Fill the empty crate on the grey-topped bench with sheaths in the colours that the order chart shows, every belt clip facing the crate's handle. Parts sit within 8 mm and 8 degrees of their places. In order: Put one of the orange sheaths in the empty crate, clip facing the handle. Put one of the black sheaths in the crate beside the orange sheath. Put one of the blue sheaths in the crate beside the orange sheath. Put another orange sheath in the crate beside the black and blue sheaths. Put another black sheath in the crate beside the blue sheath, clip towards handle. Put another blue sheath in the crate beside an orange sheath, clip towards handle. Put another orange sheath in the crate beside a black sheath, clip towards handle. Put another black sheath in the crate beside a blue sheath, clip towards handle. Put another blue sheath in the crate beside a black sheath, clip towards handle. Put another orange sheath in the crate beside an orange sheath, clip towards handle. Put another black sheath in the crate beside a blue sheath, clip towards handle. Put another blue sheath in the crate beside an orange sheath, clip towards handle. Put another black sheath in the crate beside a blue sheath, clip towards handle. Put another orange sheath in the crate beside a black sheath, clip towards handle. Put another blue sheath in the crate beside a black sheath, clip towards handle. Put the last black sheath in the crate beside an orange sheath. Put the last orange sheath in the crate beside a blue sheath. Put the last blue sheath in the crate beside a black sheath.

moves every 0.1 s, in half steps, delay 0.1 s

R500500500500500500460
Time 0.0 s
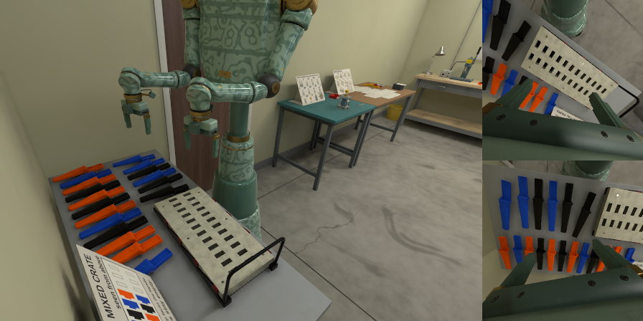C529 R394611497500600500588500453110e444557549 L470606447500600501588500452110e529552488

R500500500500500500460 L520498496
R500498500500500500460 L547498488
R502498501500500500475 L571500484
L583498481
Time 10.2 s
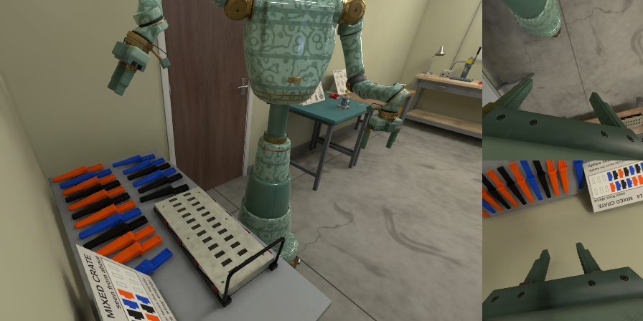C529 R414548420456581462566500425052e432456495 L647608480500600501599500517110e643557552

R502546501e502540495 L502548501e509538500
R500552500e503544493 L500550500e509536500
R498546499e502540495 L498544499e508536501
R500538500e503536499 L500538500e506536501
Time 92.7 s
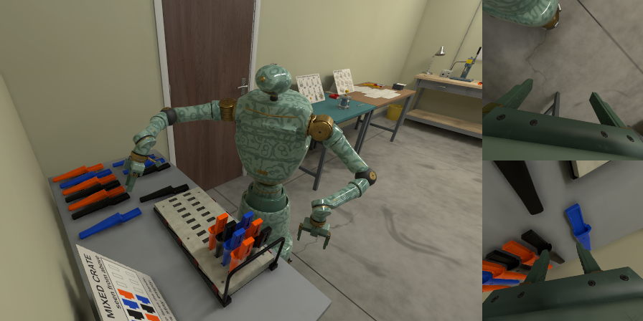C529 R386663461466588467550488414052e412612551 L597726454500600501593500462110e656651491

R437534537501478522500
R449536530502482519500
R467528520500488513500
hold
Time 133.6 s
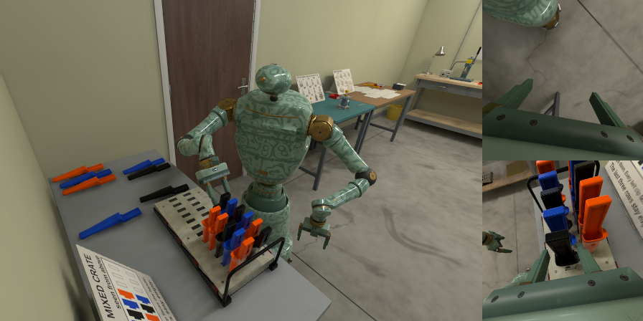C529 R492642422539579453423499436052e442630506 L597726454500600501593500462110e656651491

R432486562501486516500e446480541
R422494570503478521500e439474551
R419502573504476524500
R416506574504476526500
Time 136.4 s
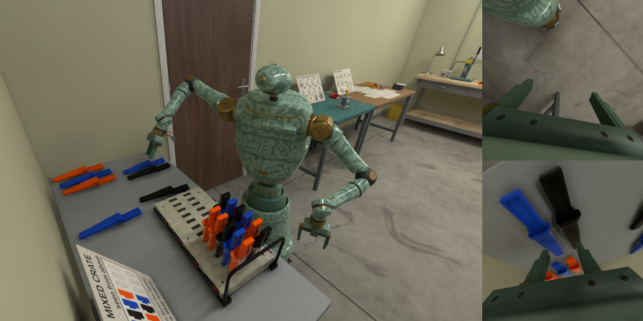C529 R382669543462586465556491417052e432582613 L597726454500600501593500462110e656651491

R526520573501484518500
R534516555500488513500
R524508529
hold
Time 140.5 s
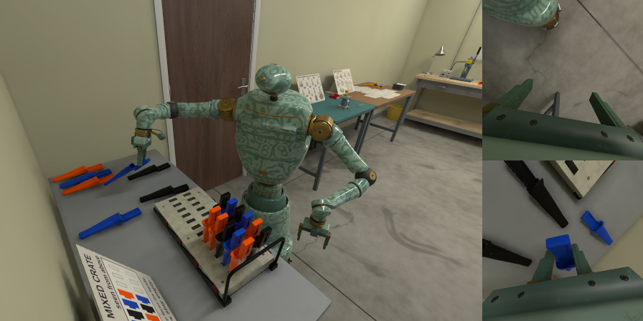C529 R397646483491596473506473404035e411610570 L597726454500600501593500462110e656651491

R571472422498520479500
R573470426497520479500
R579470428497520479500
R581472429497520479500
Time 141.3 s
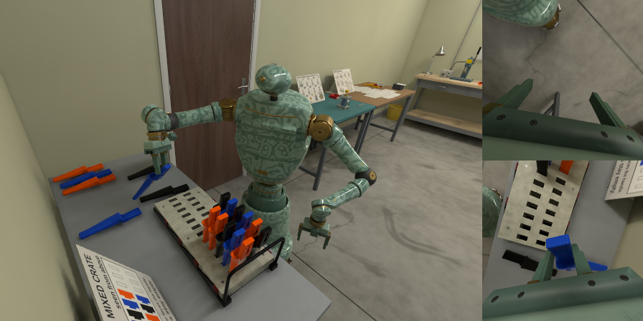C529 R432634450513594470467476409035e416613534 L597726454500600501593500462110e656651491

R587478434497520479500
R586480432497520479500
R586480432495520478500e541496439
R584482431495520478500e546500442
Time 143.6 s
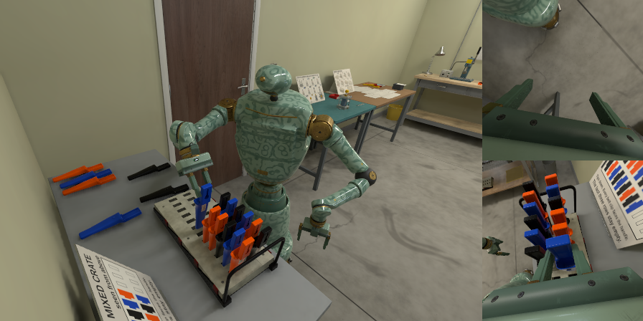C529 R479628410540579453423500436035e446619499 L597726454500600501593500462110e656651491

R503520497500500500500
R498522504
R498528505
R498532505
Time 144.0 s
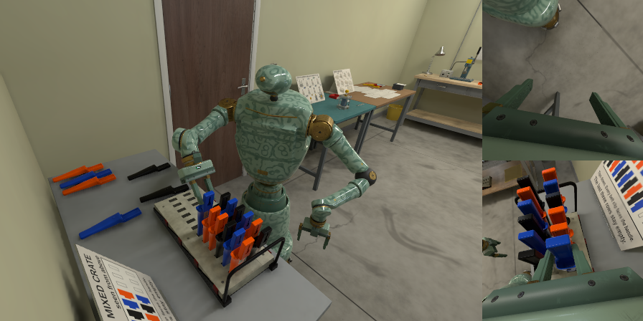C529 R480634408539579453423500436035e448622499 L597726454500600501593500462110e656651491

R496532505
R498526505
R498518505
R498510504
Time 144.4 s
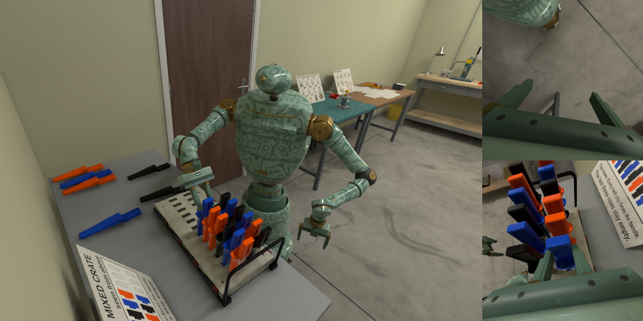C529 R480641409539579453423500436035e447626501 L597726454500600501593500462110e656651491

hold
hold
R500502500500500500517
hold
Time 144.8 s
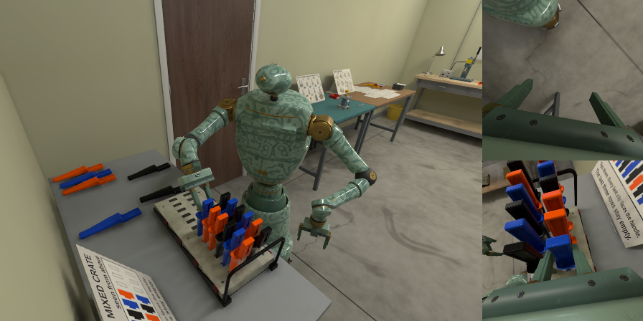C529 R480642410540579453423500436035e447627501 L597726454500600501593500462110e656651491

hold
hold
R487492514501498503500
R465482534501492507500
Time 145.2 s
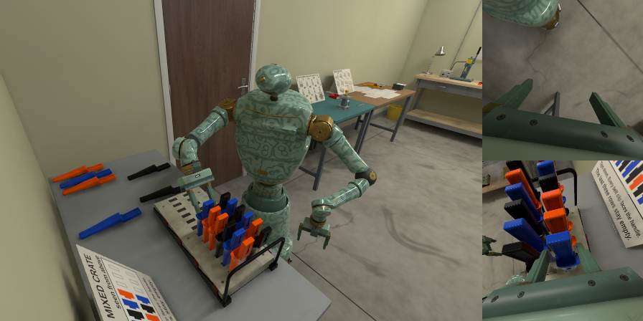C529 R479642410539579453423500436052e447627501 L597726454500600501593500462110e656651491

R441478552500486515500
R427486564501478522500
R420496569502474525500
R420502569502472525500
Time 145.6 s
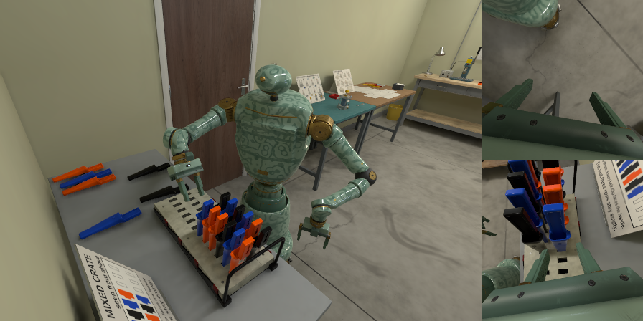C529 R466639421534584457432490427052e436623508 L597726454500600501593500462110e656651491

R418504570503472528500
R417508572503472528500e454482558
R417510572503472528500e457486560
R418512570503472528500
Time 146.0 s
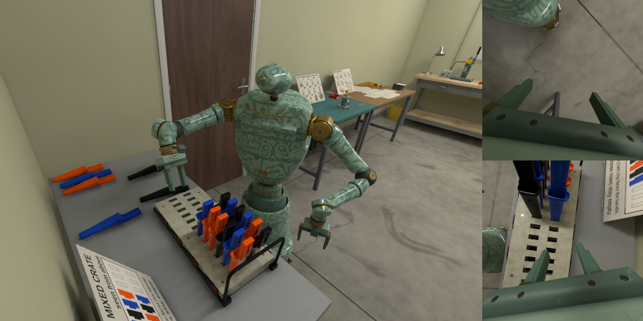C529 R447640437525590464452479415052e425619521 L597726454500600501593500462110e656651491

R419512571501472527500
R420512574501472527500
R421514572503472528500
R419516571503472528500
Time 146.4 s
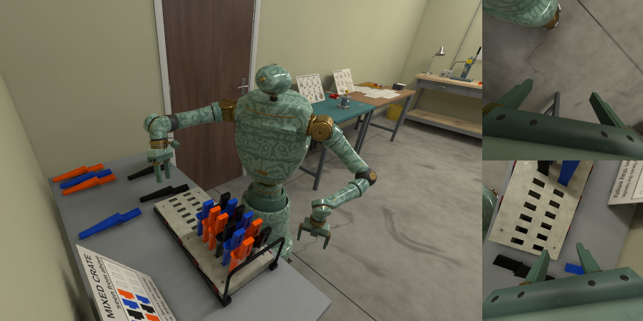C529 R429643452512594468477471407052e416615536 L597726454500600501593500462110e656651491

R421516572501474527500
R425518573502474525500
R425518573503474528500
R425518573503474528500
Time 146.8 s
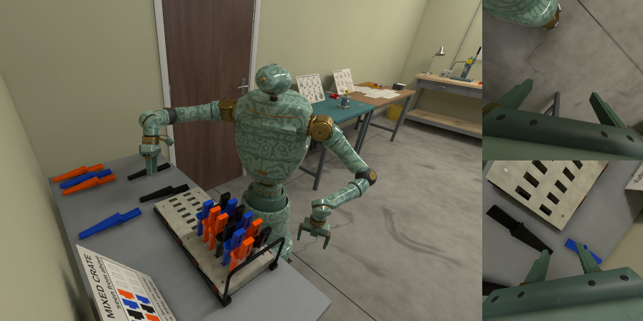C529 R412647468499595470503470405052e411612553 L597726454500600501593500462110e656651491

R428518575501474527500
R430518576501474527500
R432518577501474527500
R434520578501474527500
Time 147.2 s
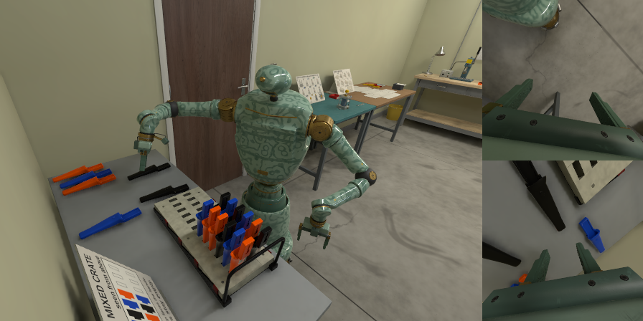C529 R395651484485594469528474408052e411608571 L597726454500600501593500462110e656651491

R439522580501474527500
R445524583502474525500
R450524585502474525500
R458524588501474527500
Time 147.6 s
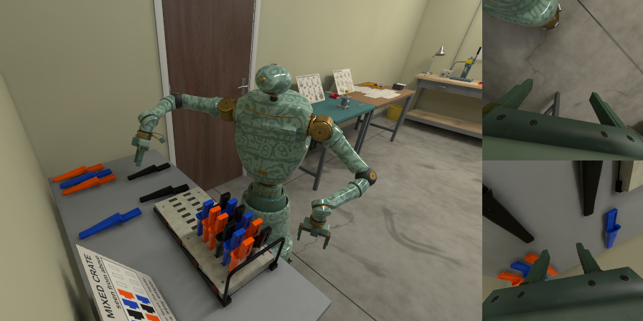C529 R382657502473590465551483416052e415601589 L597726454500600501593500462110e656651491

R470526590499474526500
R487528591499474526500
R509524581501478522500
R526518564501482518500
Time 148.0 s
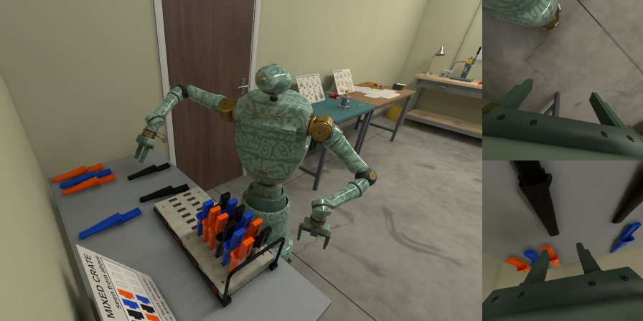C529 R377663522463584459569495428052e423590604 L597726454500600501593500462110e656651491

R525514542499488511500
R514506517
hold
R500500500502500501500
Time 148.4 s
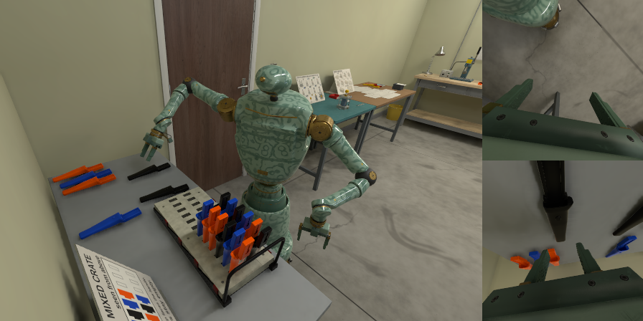C529 R381665530461581456574500433052e429585611 L597726454500600501593500462110e656651491

hold
R500498500500500500500
hold
hold
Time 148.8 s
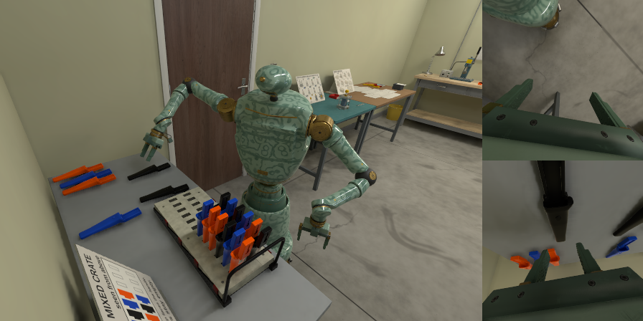C529 R381665530461581456575500433052e429585611 L597726454500600501593500462110e656651491

B499508493
B499521481
B499532470
B498539465
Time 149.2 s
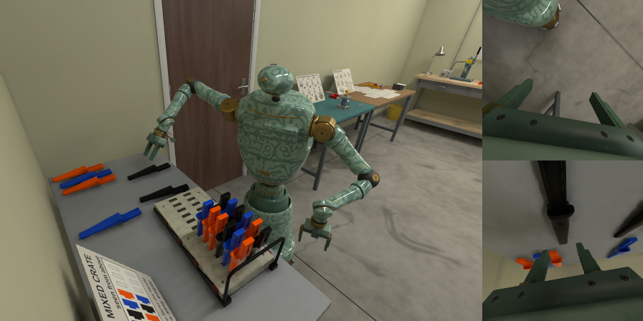C529 R385665535459581458572500430052e434585612 L598725451500600501591500458110e658651486

B498538466
B499531471
B499519482
hold
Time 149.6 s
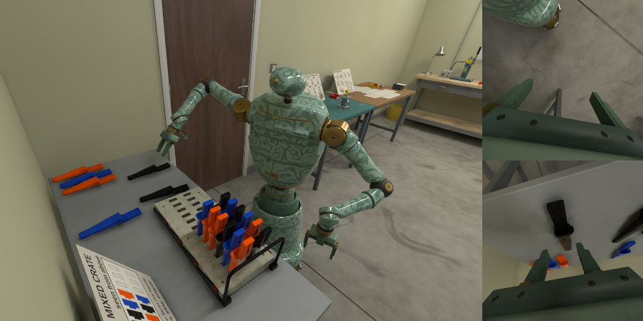C529 R398665545455581462565500424052e455584619 L602726442500600501587500450110e665651471

hold
hold
hold
R502526495
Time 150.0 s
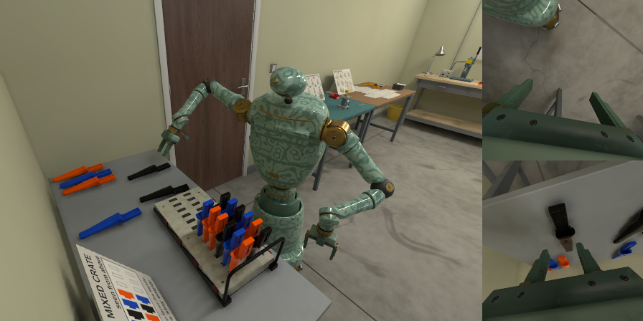C529 R398665546455581462565500424052e457585619 L602726441500600501586500450110e665651469

R501558492
R501572494
R502570496
R503554497499500502500
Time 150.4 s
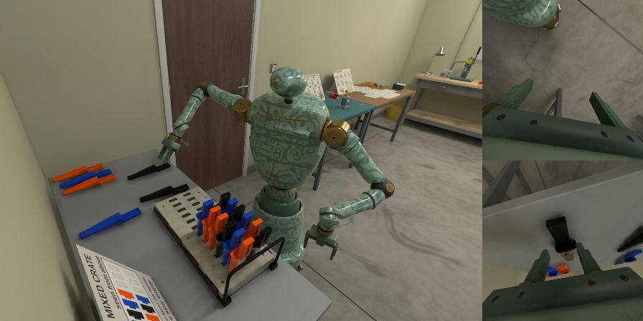C529 R398678544455581462565500424052e453590617 L602726441500600501586500450110e665651469

R502538501499500502492
R502522501
R500510500
hold
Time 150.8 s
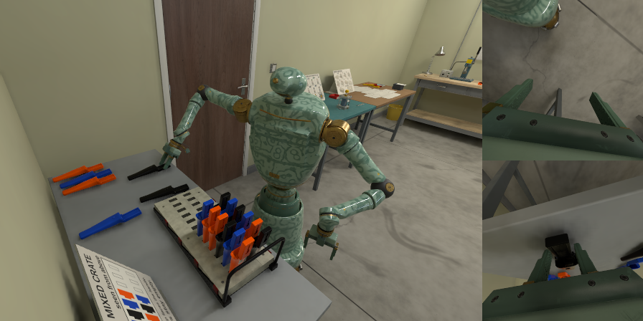C529 R398685544455581462565500424044e450595614 L602726441500600501586500450110e665651469

hold
R502498501500500500460
R502498501500500500460
R499498502500500500490
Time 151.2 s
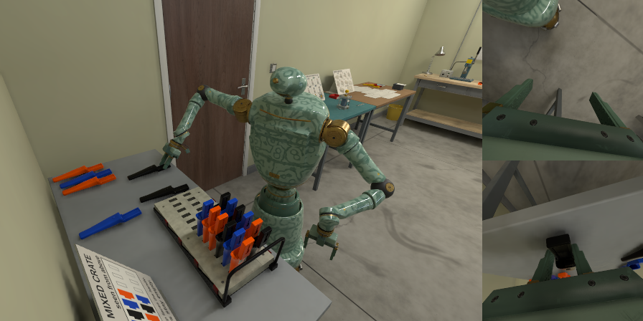C529 R398685544455581462565500424035e450595614 L602726441500600501586500450110e665651469

R499500502500500500490
R500496500500500500490
R500470496499502497500
R495444491499506493500e511480509
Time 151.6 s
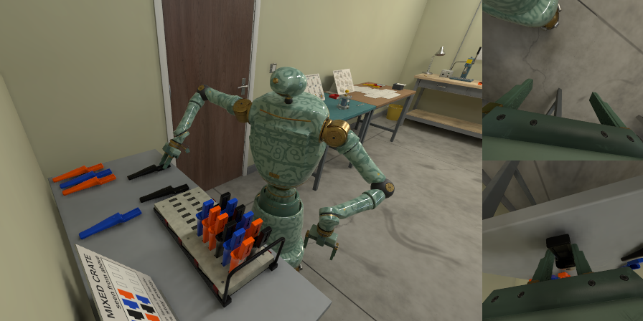C529 R398684544455581462565500424035e450595614 L602726441500600501586500450110e665651469

R482434472499512488500
R470434449499516484500
R466440430498518479500
R467444419498518479500
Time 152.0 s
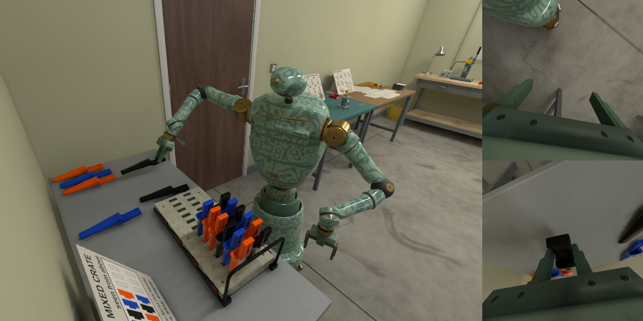C529 R393670536460585466556493418035e449592613 L602726441500600501586500450110e665651469

R474448411498518481500
R482452408498520481500
R493456404498520481500
R505462401498520481500
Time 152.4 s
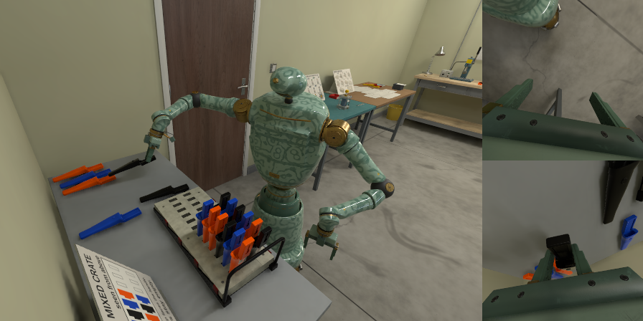C529 R389659516470590470541484410035e439601599 L602726441500600501586500450110e665651469

R516464402498520481500
R525466402498520479500e475520401
R533466403497522477500
R542464407497522477500
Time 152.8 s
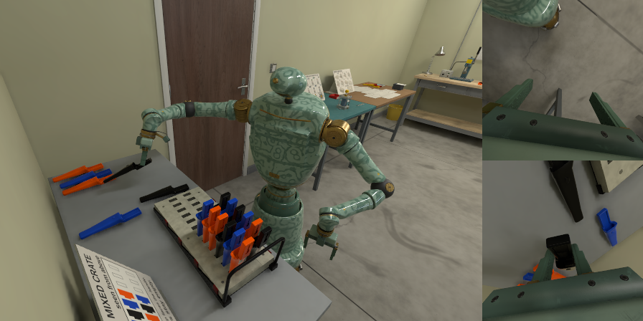C529 R393652493480594472524477406035e432609578 L602726441500600501586500450110e665651469

R551466413497522477500
R559464415497524477500
R566464418497524477500
R571464422496524476500
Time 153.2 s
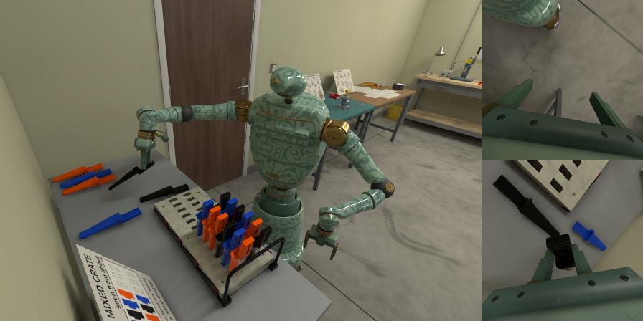C529 R405644474493596473501473404035e431609557 L602726441500600501586500450110e665651469

R577466427496524474500
R580466431496524474500
R583468434496522476500
R586468436496522476500
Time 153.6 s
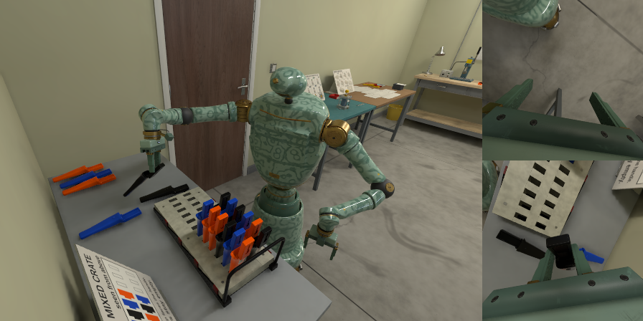C529 R422637458507596471478473406035e434607542 L602726441500600501586500450110e665651469

R588470437496524474500e523508440
R588472437497524472500
R588476437496524474500
R589478435496524474500
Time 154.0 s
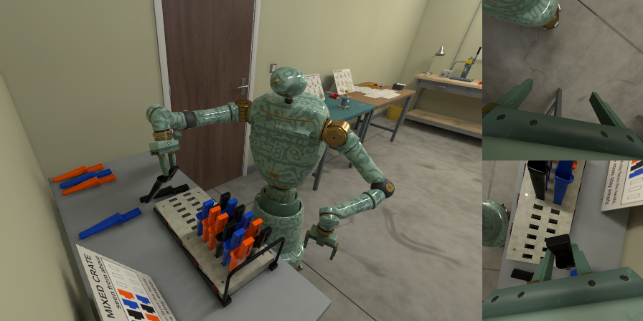C529 R442631443520592467456479413035e439608529 L602726441500600501586500450110e665651469

R588480432496524474500
R583484433496524474500
R576488435496524474500e541522448
R568492438496524476500e541526453
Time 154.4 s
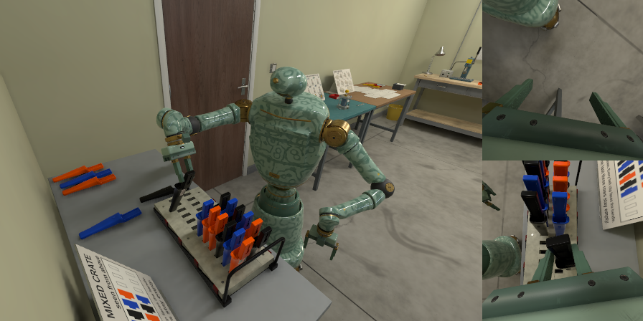C529 R461627428531587461437488423035e447609517 L602726441500600501586500450110e665651469

R554496450496526476500
R535500466496524476500
R518500484496514485500
R506500496498504495500
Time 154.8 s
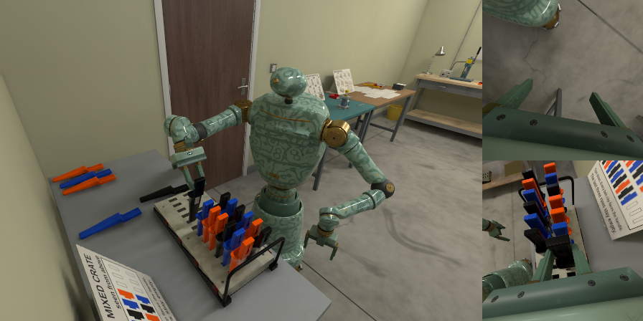C529 R472627419539579453423499436035e454615509 L602726441500600501586500450110e665651469

hold
R499500502500500500500
R500502500
R510514493502498501500
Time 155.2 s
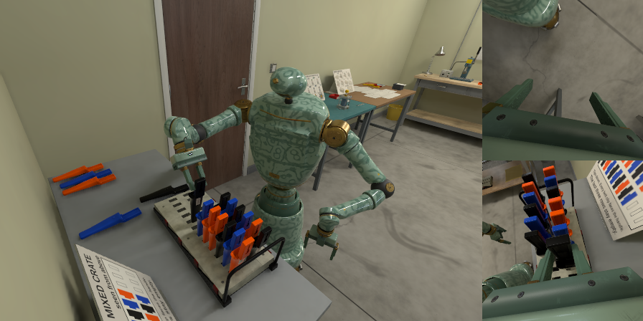C529 R472627418539579452423500437035e454616509 L602726441500600501586500450110e665651469

R517526488504496502505
R510526492
R503522499
R498522504500500500500
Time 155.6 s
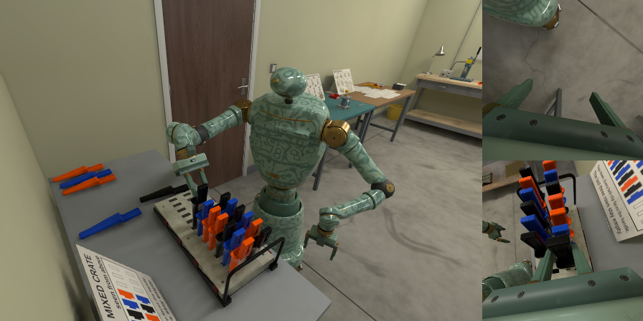C529 R474632416539580454424500435035e456617507 L602726441500600501586500450110e665651469

R498526505
R498532505
R497532507
R497526507501500498500
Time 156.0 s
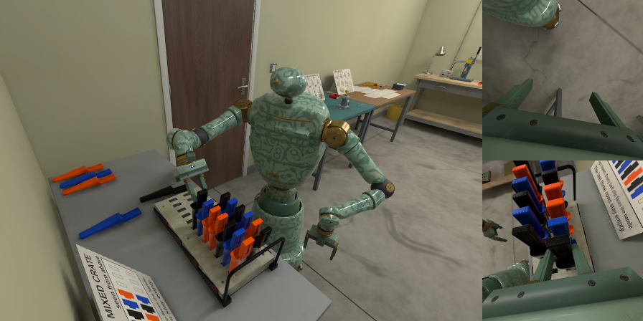C529 R474638417539580454424500435035e456621509 L602726441500600501586500450110e665651469

R498518504
R501510503
hold
R499502502503500499500
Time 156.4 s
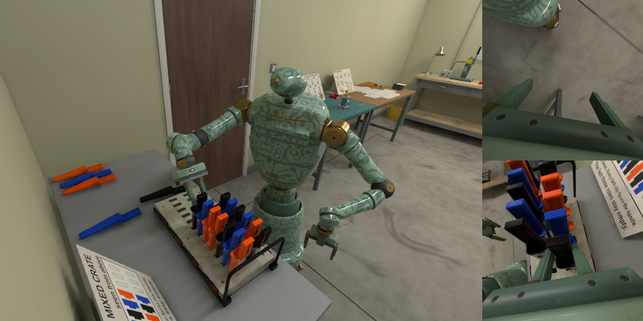C529 R473642418540579454424500435035e456624510 L602726441500600501586500450110e665651469

hold
hold
R501502503502500501517
hold
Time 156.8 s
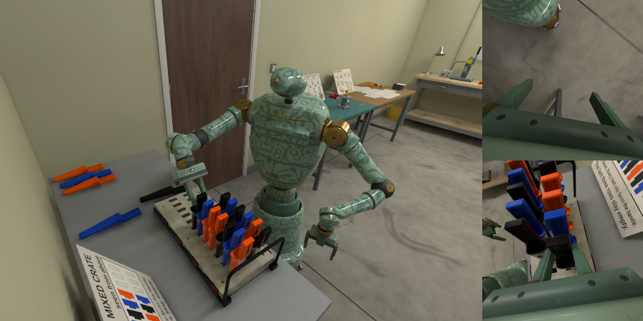C529 R473642418540579454424501435036e456624510 L602726441500600501586500450110e665651469

hold
R502498501500500500500
R498496504
R477488522500496504500
R451478544501490512500e471484524
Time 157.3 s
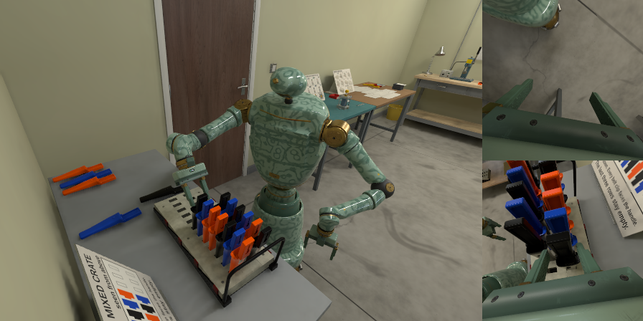C529 R473642418540580455424501435052e455624510 L602726441500600501586500450110e665651469

R431482559502482519500
R422492566504478524500
R418500568504476526500
R416504569505474528500
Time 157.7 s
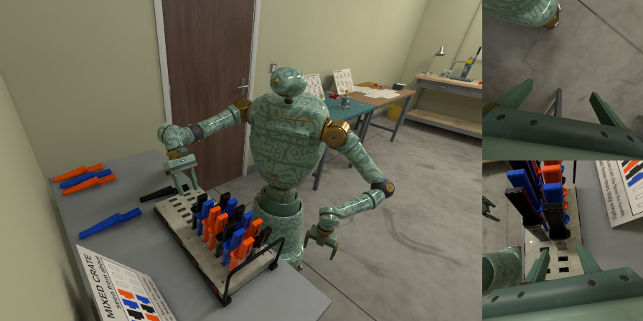C529 R459639430534585460433492426052e447619518 L602726441500600501586500450110e665651469

R415508571505474528500
R416510569505474527500
R416512569505474527500e475486550
R416512569505476528500
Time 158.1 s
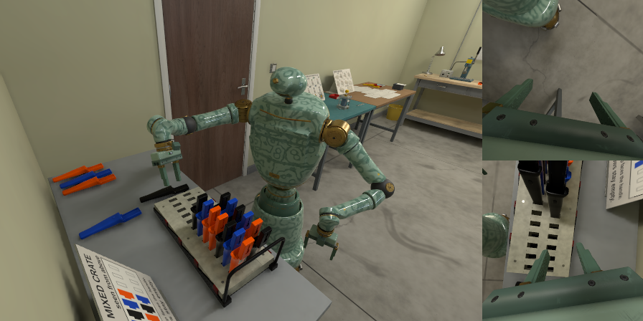C529 R440641445522592468452482414052e439613530 L602726441500600501586500450110e665651469

R418516570505476528500
R418516570505476528500
R418516570505476528500
R418516570505476527500
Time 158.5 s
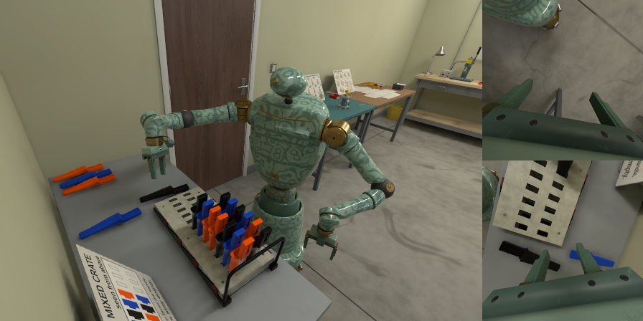C529 R421644460507596473473476407052e434611542 L602726441500600501586500450110e665651469

R418518570504474526500
R419518571503474528500
R421520572505476528500
R423520573505476528500
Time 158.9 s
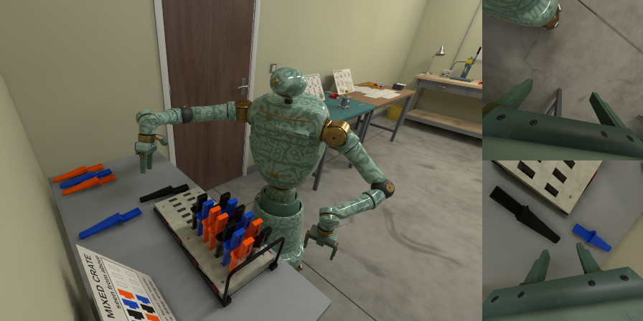C529 R403648476492597476498475403052e431610556 L602726441500600501586500450110e665651469

R425522573503476528500
R427522574503476528500
R428522575505476528500
R430524576505476528500
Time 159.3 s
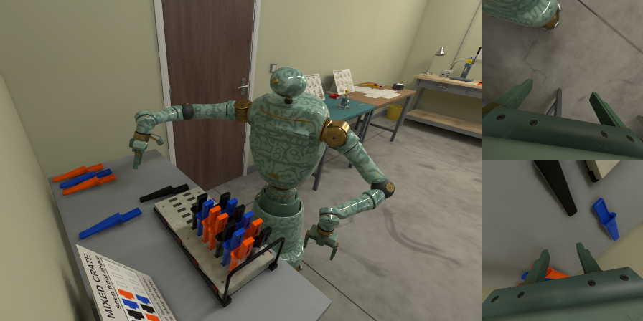C529 R385653492476594475521480404052e431610570 L602726441500600501586500450110e665651469

R436526578503476528500
R443528582503476528500
R455528585503476528500
R469530583504478526500
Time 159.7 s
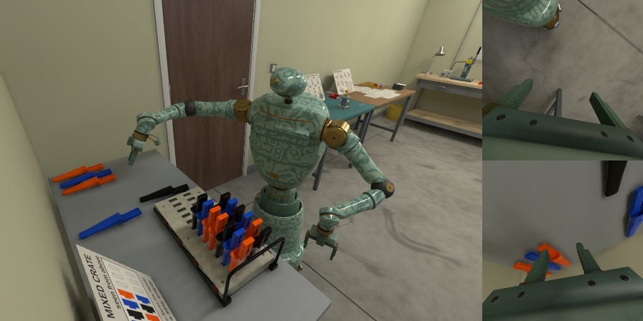C529 R371660509461588472543490410052e434609584 L602726441500600501586500450110e665651469

R494528572502482521500
R515524555502486514500
R515512531501494507500
R506504511499498502500
